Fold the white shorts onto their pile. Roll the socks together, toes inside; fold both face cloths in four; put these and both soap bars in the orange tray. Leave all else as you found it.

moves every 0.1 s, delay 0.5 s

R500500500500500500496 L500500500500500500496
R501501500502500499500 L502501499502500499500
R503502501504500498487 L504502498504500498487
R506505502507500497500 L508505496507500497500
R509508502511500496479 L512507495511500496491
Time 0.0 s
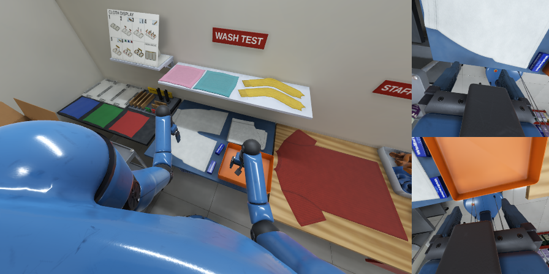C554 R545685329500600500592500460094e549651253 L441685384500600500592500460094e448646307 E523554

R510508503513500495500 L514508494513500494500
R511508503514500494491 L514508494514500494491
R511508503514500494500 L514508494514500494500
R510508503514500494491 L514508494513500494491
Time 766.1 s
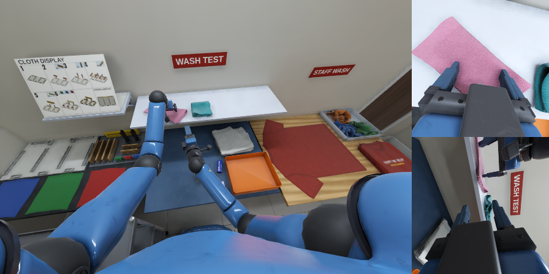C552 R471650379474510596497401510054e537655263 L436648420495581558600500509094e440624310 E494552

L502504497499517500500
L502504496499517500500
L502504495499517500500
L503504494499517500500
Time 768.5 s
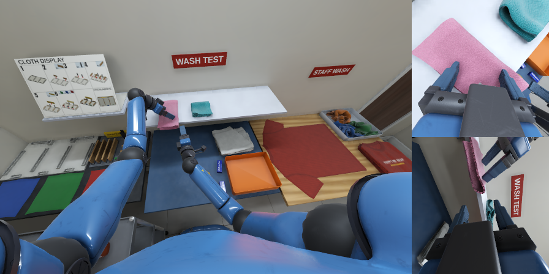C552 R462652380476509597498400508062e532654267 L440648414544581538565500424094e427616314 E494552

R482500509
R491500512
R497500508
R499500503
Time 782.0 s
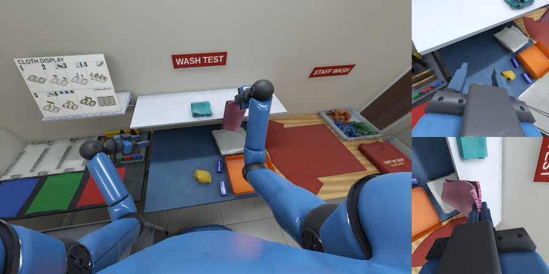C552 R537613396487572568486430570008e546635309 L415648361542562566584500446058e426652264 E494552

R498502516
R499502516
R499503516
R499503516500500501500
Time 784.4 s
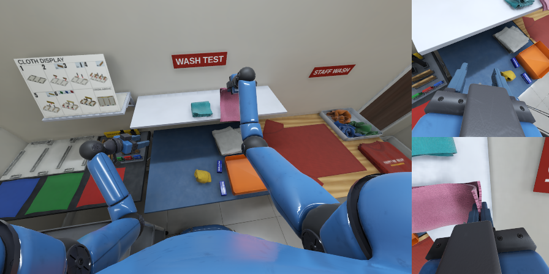C552 R533622438486572568486431571008e545616326 L415648361542562566584500446058e426652264 E494552

hold
hold
hold
hold
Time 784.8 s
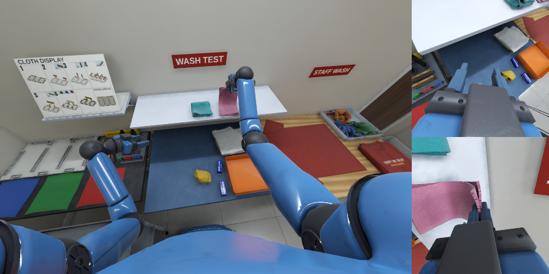C552 R533624443486572568486430570008e544612328 L415648361542562566584500446058e426652264 E494552

hold
R500499499
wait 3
R501501502
R501502505
R500504505
R500507502
R500509499
R500511496501500500500
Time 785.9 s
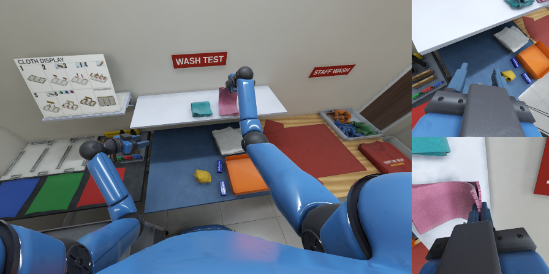C552 R532624443486572568486430570008e544612329 L415648361542562566584500446058e426652264 E494552

R500511495
R500511494501500500500
R500510493501500500500
R500509492501500500500
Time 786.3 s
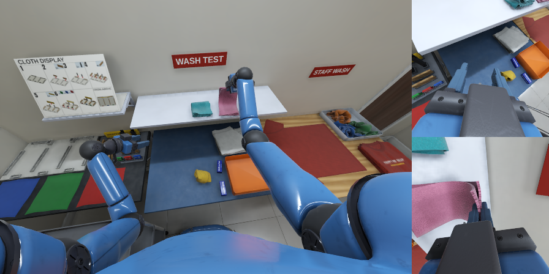C552 R533626444486572568486430570008e544611329 L415648361542562566584500446058e426652264 E494552

R500508491502500500500
R500507490
R500507489502500501500
R501506489
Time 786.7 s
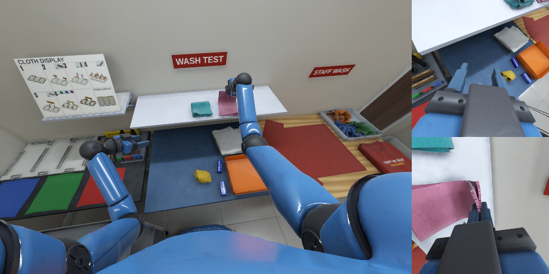C552 R533631443486571569486429569008e544615326 L415648361542562566584500446058e426652264 E494552

R501506489502500500500
R501504489502500500500
R501504489502500501500
R501503489503500501500
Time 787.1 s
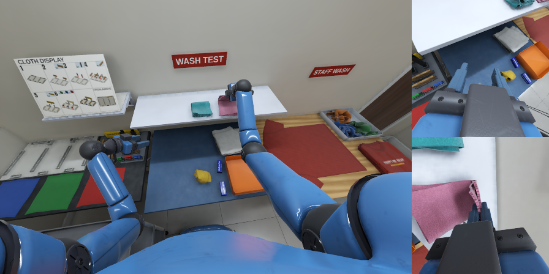C552 R533635439486569571486428567008e545622322 L415648361542562566584500446058e426652264 E494552

R501503488
R501503488502500500500
R501503488503500501500
R501502488503500501500
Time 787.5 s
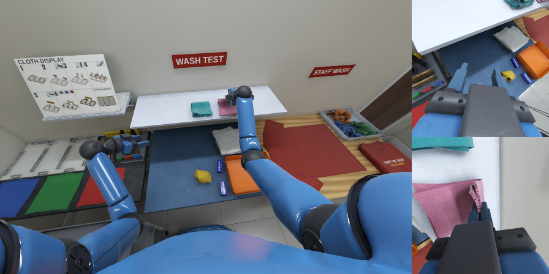C552 R533637434486566573487425565008e545628317 L415648361542562566584500446058e426652264 E494552

R502502489503500501500
R502503489504500501500
R501503490504500501500
R501502490504500500500
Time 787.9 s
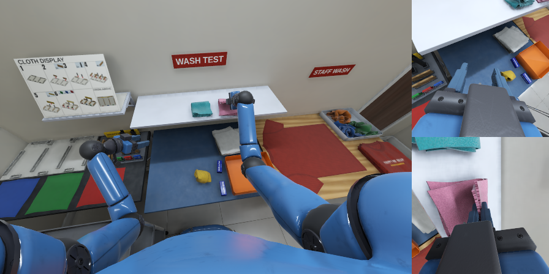C552 R533639429485564576487423563008e545633311 L415648361542562566584500446058e426652264 E494552

R501502492503500500500
R500501495
R500500497501500500500
hold
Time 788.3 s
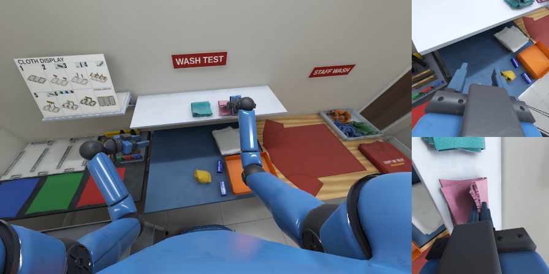C552 R534640423484560579489420559008e546638305 L415648361542562566584500446058e426652264 E494552

hold
hold
hold
R499500498501500501500
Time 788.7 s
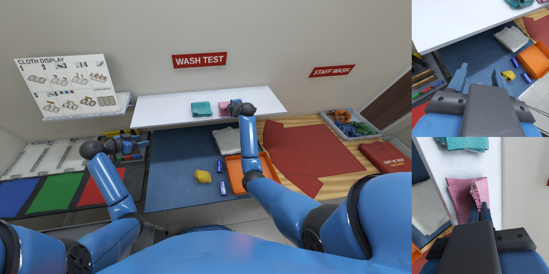C552 R534641420484557581489418555008e546642300 L415648361542562566584500446058e426652264 E494552

R499500496
R499501493502500501500
R499502491
R499502490502500500500
R500504491502500500500
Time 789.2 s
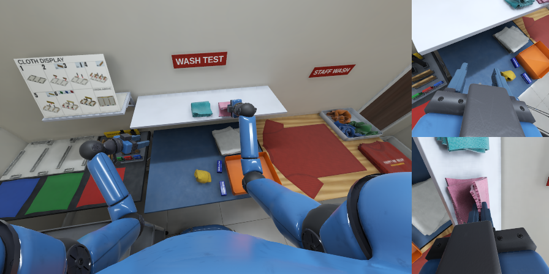C552 R534641420484556581489417555008e546642300 L415648361542562566584500446058e426652264 E494552

R501503494
R501503496501500501500
hold
R500500499
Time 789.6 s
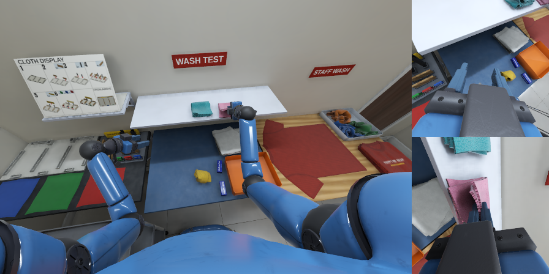C552 R534642417483554582490416553008e546644297 L415648361542562566584500446058e426652264 E494552

hold
hold
hold
hold
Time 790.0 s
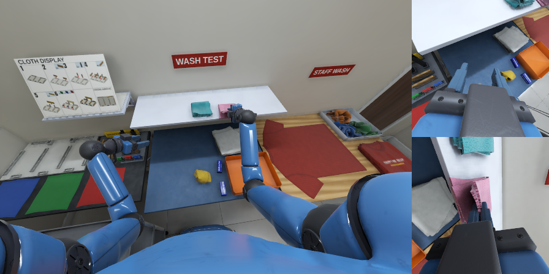C552 R534644414483553583490415552008e546646293 L415648361542562566584500446058e426652264 E494552

R500500500502500500500
R500500499504500499510
R500499499505500500509
R500498499505500501517
R500496500504500501500
R500496500504500501500
R501498497505500501500
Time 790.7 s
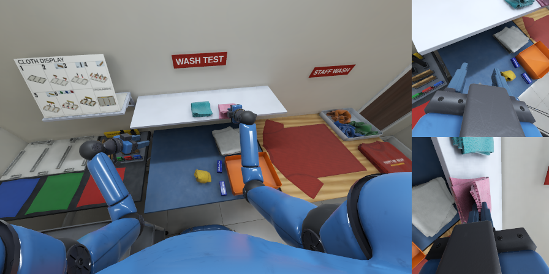C552 R534644414483552584490415551008e547646292 L415648361542562566584500446058e426652264 E494552

R501499494505500501500
R501499491505500501500
R501499487504500501500
R502498483
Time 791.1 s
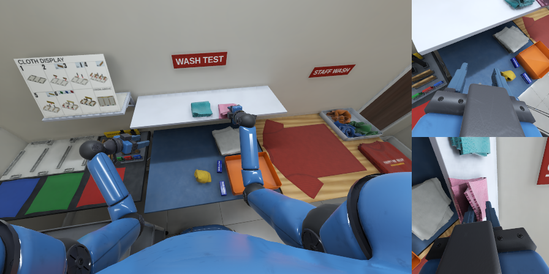C552 R534642414483546587491411545025e547648290 L415648361542562566584500446058e426652264 E494552

R502498481501500500503
R502497481
R501497483
R501498490
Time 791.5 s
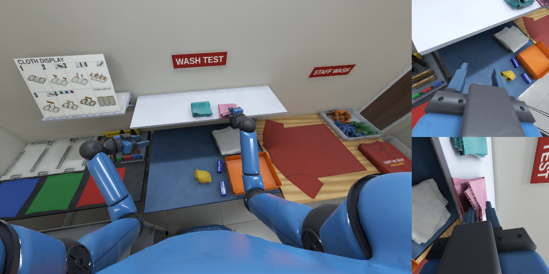C552 R534642411482539590492408538025e547650285 L415648361542562566584500446058e426652264 E494552

hold
R500500500
hold
hold
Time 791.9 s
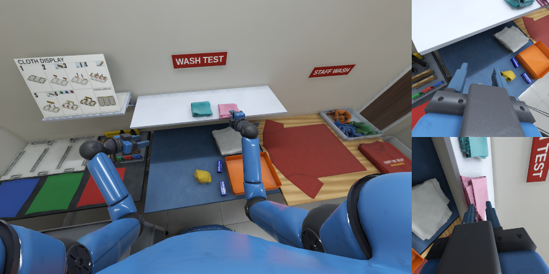C552 R535641403482537591492407537028e547652277 L415648361542562566584500446058e426652264 E494552

hold
R499500498500500500540
R498502497500501500540
R499506496500502500540
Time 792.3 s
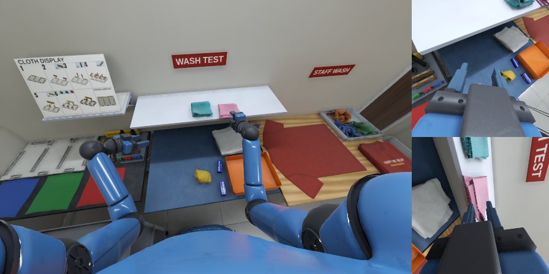C552 R535641401482537591492407537028e547653275 L415648361542562566584500446058e426652264 E494552

R500509496500503500540
R501511496500503500540
R501513497500502500527
R500512500500502500500
R500511503500502500500
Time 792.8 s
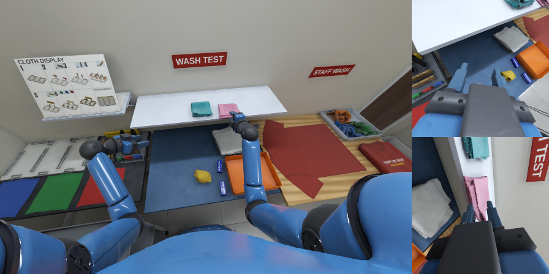C552 R534642400483538591492407537038e547653275 L415648361542562566584500446058e426652264 E494552

R499509509
R498506514
R498505517
R498506518
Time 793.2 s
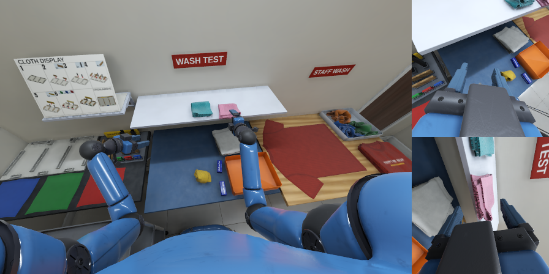C552 R535646399486537592494407537094e547654271 L415648361542562566584500446058e426652264 E494552

R499508514
R499509509
R500508505
R500507502
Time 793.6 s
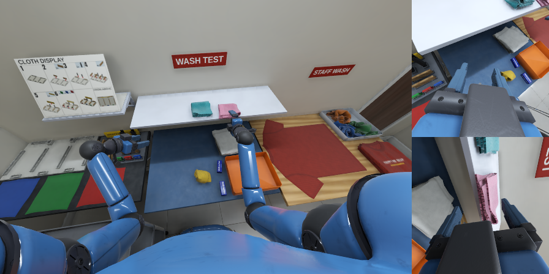C552 R534650403488537592495407537094e547654273 L415648361542562566584500446058e426652264 E494552

R500505500
hold
hold
hold
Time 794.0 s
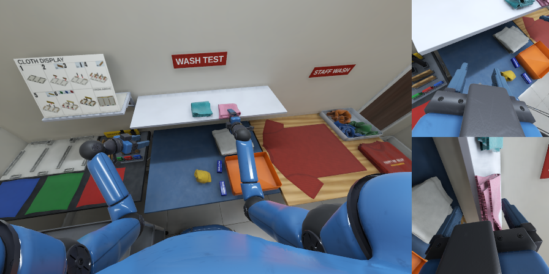C552 R534654409488538592495407537094e546652278 L415648361542562566584500446058e426652264 E494552

hold
R500500500
R500501500
hold
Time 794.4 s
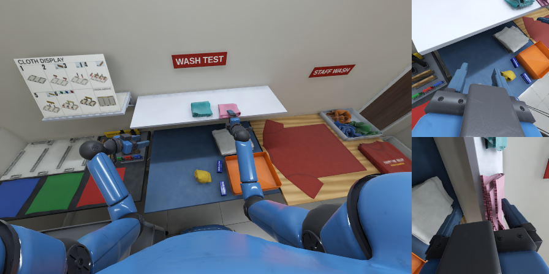C552 R534656410488538592495407537094e546652278 L415648361542562566584500446058e426652264 E494552

hold
R500501499
hold
R500501500
hold
R500501500
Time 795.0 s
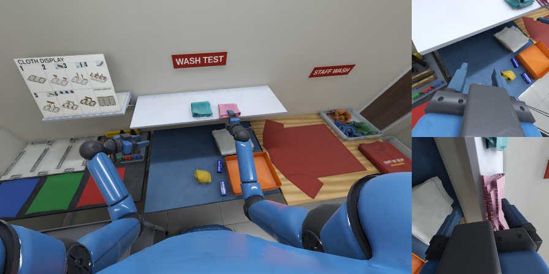C552 R534657410488537592495407537094e546652278 L415648361542562566584500446058e426652264 E494552

hold
hold
R500501500
hold
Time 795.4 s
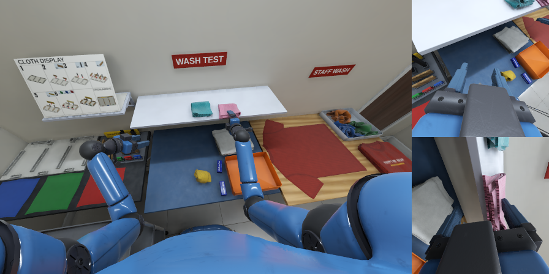C552 R533657410488537592495407537094e546652278 L415648361542562566584500446058e426652264 E494552

hold
hold
R501500500500501500500
R501502500500501501500
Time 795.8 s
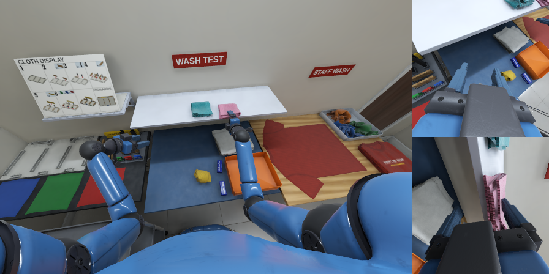C552 R533658410488537592495407537094e546652278 L415648361542562566584500446058e426652264 E494552

hold
R500502499
hold
R501501499500501500500
R501501497501501500500
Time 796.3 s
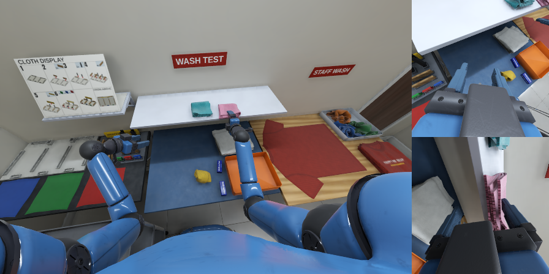C552 R534658410488537592495407537094e546652278 L415648361542562566584500446058e426652264 E494552

R500501496502500500500
R500501495502500500500
R501501495502500501500
R501501495502500501500
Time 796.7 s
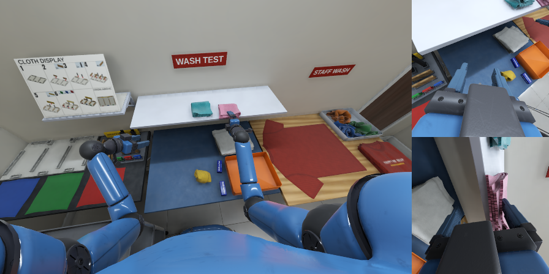C552 R534659410488537592496407537094e546652277 L415648361542562566584500446058e426652264 E494552

R501501495502500500500
R500501495502500500500
R500501496502500500500
R500501497502500500500
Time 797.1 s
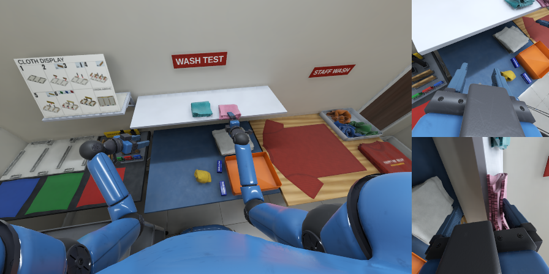C552 R534659408489534593496406534094e546653275 L415648361542562566584500446058e426652264 E494552

R501501497
R501501497
R500501498500500500500
R500501499
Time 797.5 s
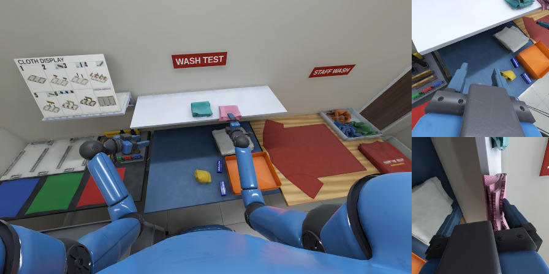C552 R534659406489531594497405531094e547654272 L415648361542562566584500446058e426652264 E494552

R500501500
hold
hold
R500498501502500500479
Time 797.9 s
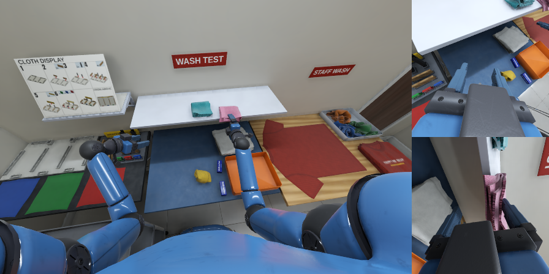C552 R534660405489530595497404529094e547654270 L415648361542562566584500446058e426652264 E494552

R500496501504499500464
R500494501504499501500
R500492502504500501460
R500492501504500500470
R499493501504500500473
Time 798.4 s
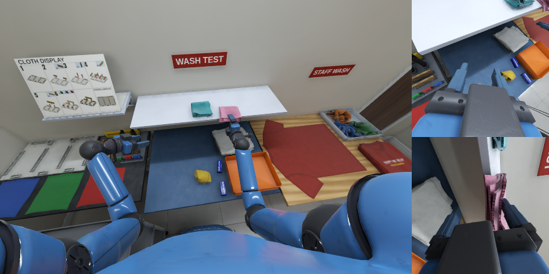C552 R534660404489529595497404529094e547654270 L415648361542562566584500446058e426652264 E494552

R500495502503500501500
R500496503502500501490
R499495504502500500490
R499495503502500500490
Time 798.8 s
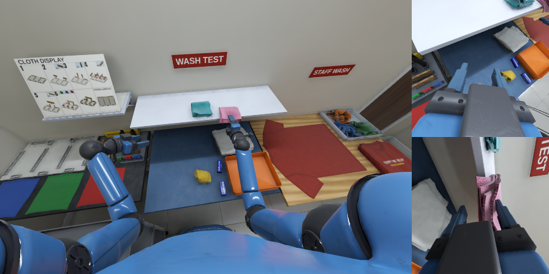C552 R534657405488524596497403523067e547655269 L415648361542562566584500446058e426652264 E494552

R500494503502500500490
R500495504501500500491
R499496504501500500492
R499497503500500500494
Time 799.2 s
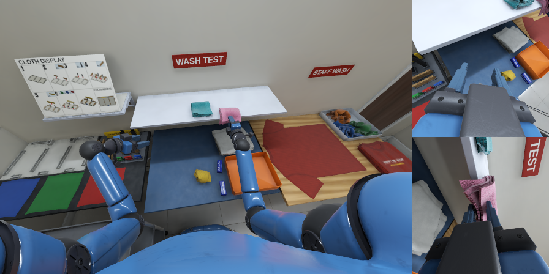C552 R534653405488516598498401516025e547655269 L415647361542562566584500446058e426652264 E494552

R500497502500500500494
R500497502501500500494
hold
hold
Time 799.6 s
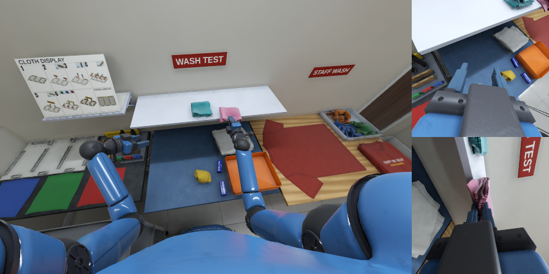C552 R534651406487514598498401514013e547655270 L415647361542562566584500446058e426652264 E494552

hold
hold
R500495501
R500492500
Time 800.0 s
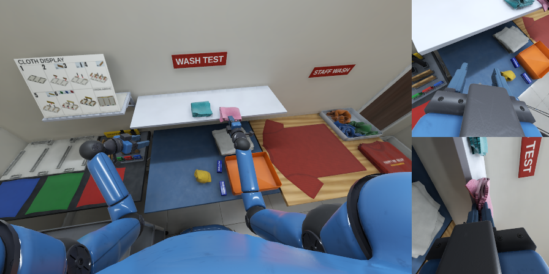C552 R534651405487515598498401515011e547655269 L415647361542562566584500446058e426652264 E494552

R500488499502500500500
R500484497503500500500
R500480496
R500487494
R500488495
R500489497501500500500
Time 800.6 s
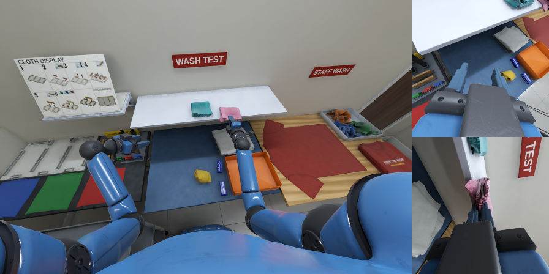C552 R534650405487516598498401516011e547655269 L415648361542562566584500446058e426652264 E494552

R500491499
R500494499
R500496499
hold
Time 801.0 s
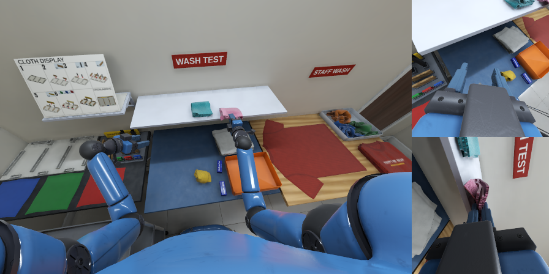C552 R534645404487514598498401514010e547655268 L415648361542562566584500446058e426652264 E494552

hold
hold
hold
R502495496
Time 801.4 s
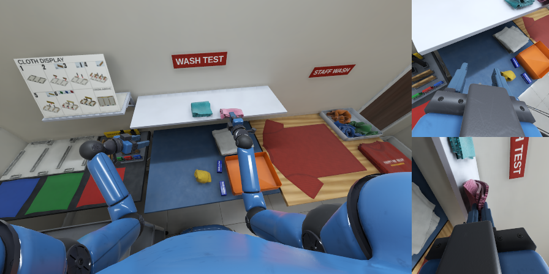C552 R534640403487513598498401513010e547655268 L415648361542562566584500446058e426652264 E494552

R503490490
R505487485
R508487481
R511492478
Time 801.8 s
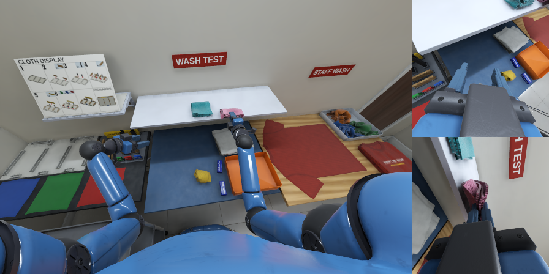C552 R534640403487513598498401513010e547655268 L415648361542562566584500446058e426652264 E494552

R514498477500500500500
R517503477
R519506478500500500500
R520507480
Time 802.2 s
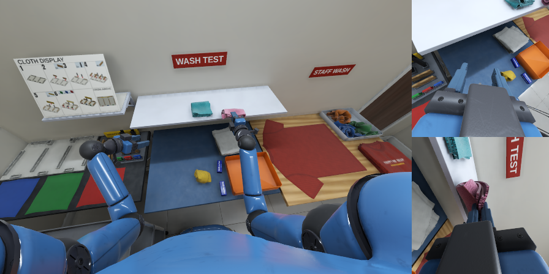C552 R536636398487513598498401513010e547655265 L415648361542562566584500446058e426652264 E494552

R522508482499500499500
R522511485498501499500
R522512488498501500500
R522513491498500500500
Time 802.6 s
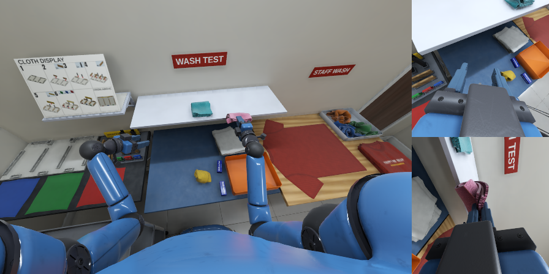C552 R542636387487514598498401514010e548656257 L415648361542562566584500446058e426652264 E494552

R521515493498500499500
R517513496
R512509498499500500500
R506505499
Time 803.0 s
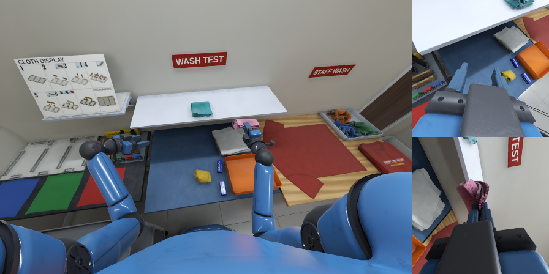C552 R552640380488517598498401517010e548657248 L415648361542562566584500446058e426652264 E494552

R502501499
hold
R500499500499500500500
hold
